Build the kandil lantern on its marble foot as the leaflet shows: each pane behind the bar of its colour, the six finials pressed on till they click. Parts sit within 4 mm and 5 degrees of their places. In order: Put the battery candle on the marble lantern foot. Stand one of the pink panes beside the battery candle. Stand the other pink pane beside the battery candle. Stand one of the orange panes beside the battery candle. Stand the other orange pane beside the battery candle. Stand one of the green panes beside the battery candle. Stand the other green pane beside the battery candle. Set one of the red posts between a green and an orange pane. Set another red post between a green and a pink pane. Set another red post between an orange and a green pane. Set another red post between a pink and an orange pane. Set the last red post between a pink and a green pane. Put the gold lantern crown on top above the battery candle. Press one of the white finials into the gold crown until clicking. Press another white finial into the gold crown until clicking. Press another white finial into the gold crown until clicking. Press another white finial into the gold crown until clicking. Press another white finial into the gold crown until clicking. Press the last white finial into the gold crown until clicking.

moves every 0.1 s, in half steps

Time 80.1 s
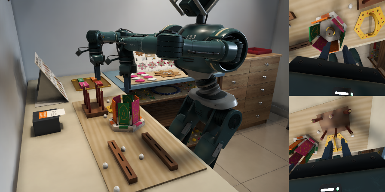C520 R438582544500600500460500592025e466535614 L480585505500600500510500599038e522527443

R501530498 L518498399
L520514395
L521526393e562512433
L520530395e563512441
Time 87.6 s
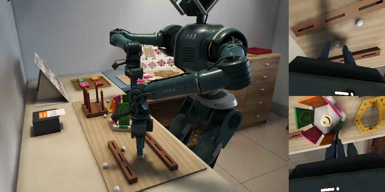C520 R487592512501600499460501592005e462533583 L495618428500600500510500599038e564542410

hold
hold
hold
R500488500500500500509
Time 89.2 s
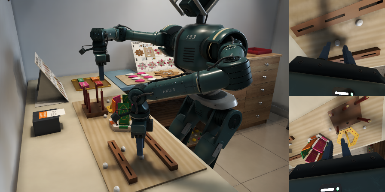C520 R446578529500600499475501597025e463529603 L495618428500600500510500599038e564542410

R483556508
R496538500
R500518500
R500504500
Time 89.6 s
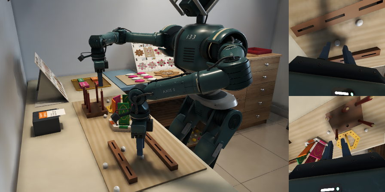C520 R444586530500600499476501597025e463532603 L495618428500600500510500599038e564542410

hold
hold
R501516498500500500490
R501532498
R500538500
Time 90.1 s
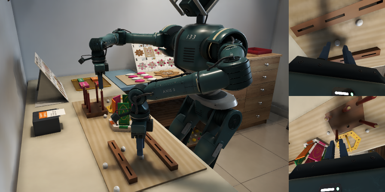C520 R444590530500600499476501597015e463534603 L495618428500600500510500599038e564542410

R500528500
R502516501
hold
R500500500
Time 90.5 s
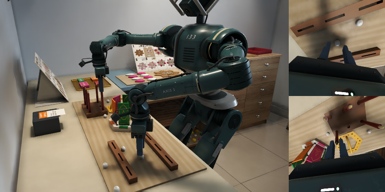C520 R444593530500600499476501597015e463536603 L495618428500600500510500599038e564542410

R500500500500500500485
hold
R500500500
hold
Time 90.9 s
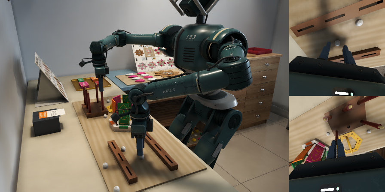C520 R444593530500600499476501597005e463536603 L495618428500600500510500599038e564542410

hold
hold
R500482500
R500460500
R498438499
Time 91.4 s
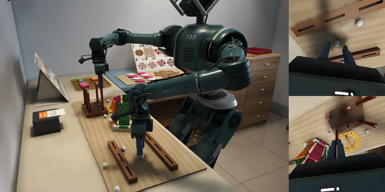C520 R444588530500600499476501597005e463534603 L495618428500600500510500599038e564542410

R501426498
R507410488e503454488
R519402478
R533406460500506500500
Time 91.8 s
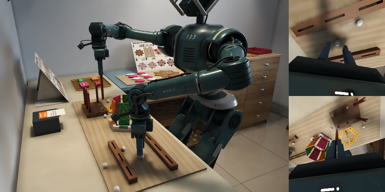C520 R446569527500600499476501597005e464525601 L495618428500600500510500599038e564542410

R545422443500512500500
R556438428500516500500
R563452421500518500500
R567464418500518500500
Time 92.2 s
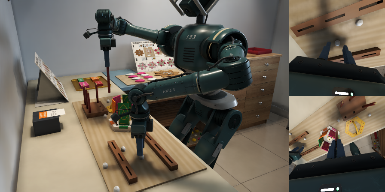C520 R459556512500600499488501599005e464518588 L495618428500600500510500599038e564542410

R570470415500518500500
R570476415500518500500e520470419
R568478416498516499500e526470422
R568486414498516499500
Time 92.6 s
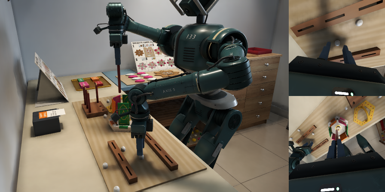C520 R474551495501600500500500600005e468512571 L495618428500600500510500599038e564542410

R568498416498518499500
R561520426500516500500
R546546446499510502500
R524576471
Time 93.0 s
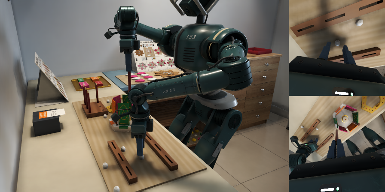C520 R485558481500600500510500599005e474512556 L495618428500600500510500599038e564542410

R506594492498502499500
R497592507
R495580511
R496568514
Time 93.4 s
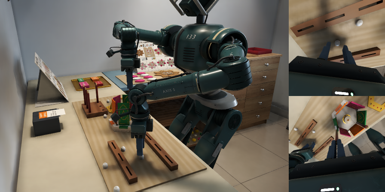C520 R485576482501600499511501599005e471521556 L495618429500600500510500599038e564542410

R497560512
R497546507
R498532504
R499516502
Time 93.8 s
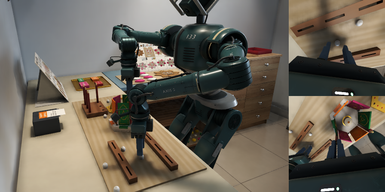C520 R484585483501600499511501599005e469526558 L495618428500600500510500599038e564542410

R499508502
hold
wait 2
R500502500
R502504501
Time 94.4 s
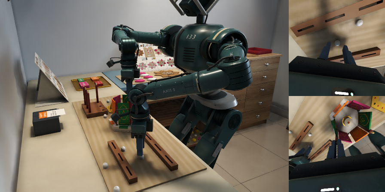C520 R484585483501600499511501599005e469527558 L495618428500600500510500599038e564542410

R502508501
R502510501
R500514500
R500518500
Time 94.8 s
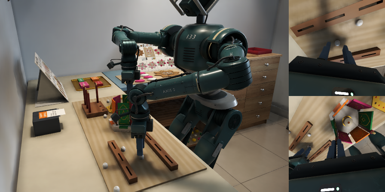C520 R484588483501600499511501599005e469528558 L495618428500600500510500599038e564542410

R500522500
R500524500
R500516500
R500506500
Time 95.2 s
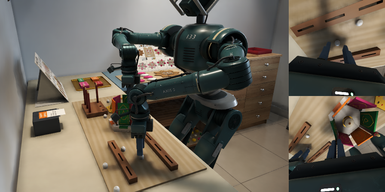C520 R484592483501600499511501599005e469530558 L495618428500600500510500599038e564542410

hold
hold
R500500500500500500511
hold
hold
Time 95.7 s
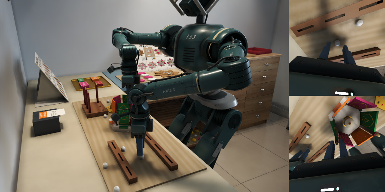C520 R484592483501600499511501599016e469530558 L495618428500600500510500599038e564542410

hold
R500490500500500500509
R500470500
R488448508
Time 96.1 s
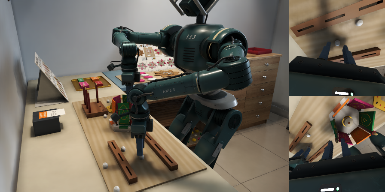C520 R484588483501600499511501599025e469528558 L495618428500600500510500599038e564542410

R468434523500502500500
R445436539500504500500
R426454553500506500500
R417474559500508500500e484486561
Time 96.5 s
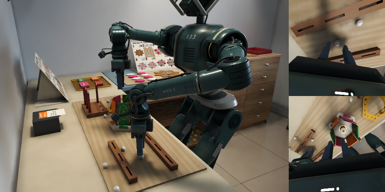C520 R472576492500600499514501599025e467523566 L495618428500600500510500599038e564542410

R411486563500508500500e486490562
R410488565502508501500
R410490565502508501500
R410490565500510500500
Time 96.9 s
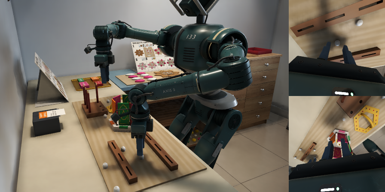C520 R453574505500600499520501598025e464522579 L495618428500600500510500599038e564542410

R411492563500510500500
R413496564502508501500
R413504564502508501500
R423524556500506500500
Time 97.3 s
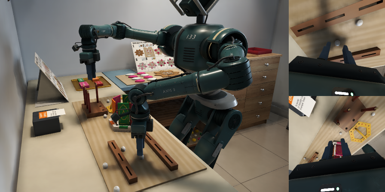C520 R437573517500600499525501597025e463524588 L495618428500600500510500599038e564542410

R442548542500504500500
R465562524
R484556511501502503500
R497536503
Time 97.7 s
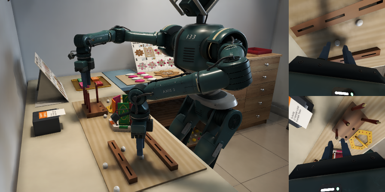C520 R428585523500600499528501596025e462529591 L495618428500600500510500599038e564542410

R501516498
R501504498
hold
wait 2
R500516500500500500490
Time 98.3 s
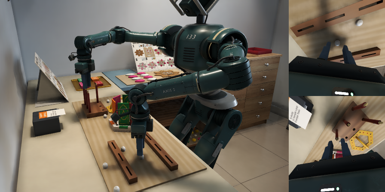C520 R428586523499600499528501596025e462530591 L495618428500600500510500599038e564542410

R500532500
R500536500
R498526499
R500514500
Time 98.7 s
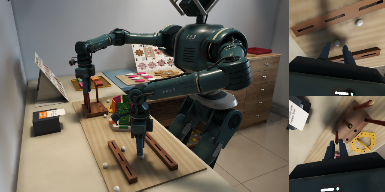C520 R428593523500600499528501596015e462533591 L495618428500600500510500599038e564542410

hold
R500500500
R500500500500500500485
hold
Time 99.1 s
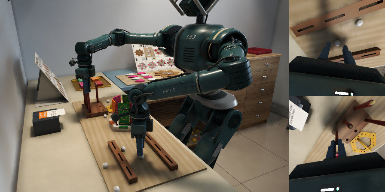C520 R428593523499600499528501596006e462533591 L495618428500600500510500599038e564542410

hold
hold
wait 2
R500482500
R501460498
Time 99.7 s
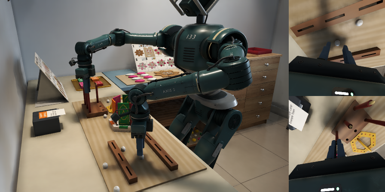C520 R428592523500600499528501596005e462533591 L495618428500600500510500599038e564542410

R504438495
R509428489500502500500
R523418473500510500500e506454481
R542418455501522498500
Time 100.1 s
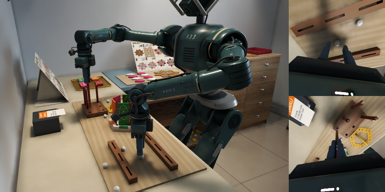C520 R430577520499600499531501595005e463526589 L495618429500600500510500599038e564542410

R555426439500530500500
R561438431500534500500
R564448430500536500500
R564450430500538500500
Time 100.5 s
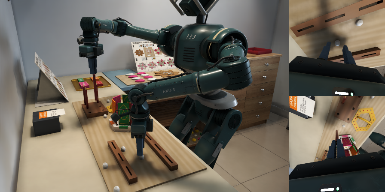C520 R443564507500600500552500585005e465518579 L495618428500600500510500599038e564542410

R565452428500536500500
R567456427500534500500
R567462427500536500500
R563474432498536499500
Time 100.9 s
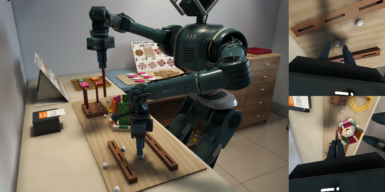C520 R457554492500600500572500569005e470512565 L495618428500600500510500599038e564542410

R552500442497530501500
R538530458499522502500
R520566478e499520487
R509590495
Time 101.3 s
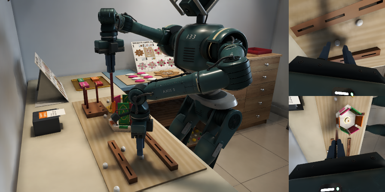C520 R466560483499600500583501556005e473513557 L495618428500600500510500599038e564542410

R504594506
R507582510
R509568510
R507558510
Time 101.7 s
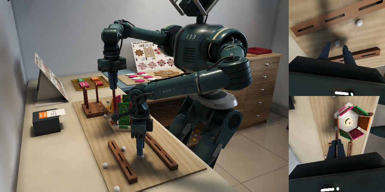C520 R467577484499600500583501556005e470521560 L495618428500600500510500599038e564542410

R504544506
R503534503
R500518500
R500508500
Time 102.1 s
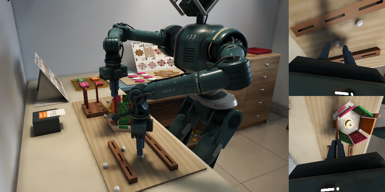C520 R467585485499600500583501556005e468524560 L495618428500600500510500599038e564542410

hold
hold
hold
R504500502
R505502504
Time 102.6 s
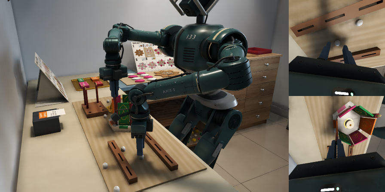C520 R468585485499600500583501556005e468524561 L495618428500600500510500599038e564542410

R503504503
R500504500
R500508500
R500510500
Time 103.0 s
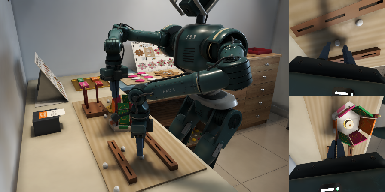C520 R468586485499600500583501556005e468525561 L495618428500600500510500599038e564542410

R500514500
R500516500
R500522500
R500524500
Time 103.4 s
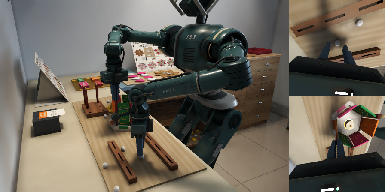C520 R468590485499600500583501556005e468526561 L495618428500600500510500599038e564542410

R500518500
hold
hold
R500502500501500498511
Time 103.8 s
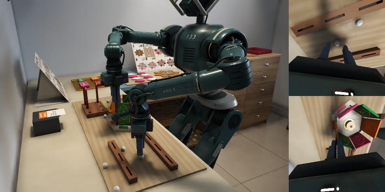C520 R468591485499600500583501556005e468527561 L495618428500600500510500599038e564542410

hold
R500502500500500500500
hold
R500488500500500500509
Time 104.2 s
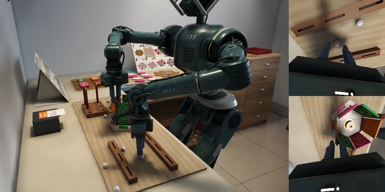C520 R468592485500600500583500556020e468528560 L495618428500600500510500599038e564542410

R499470502
R489448510
R474432528500498500500
R456436550500496500500
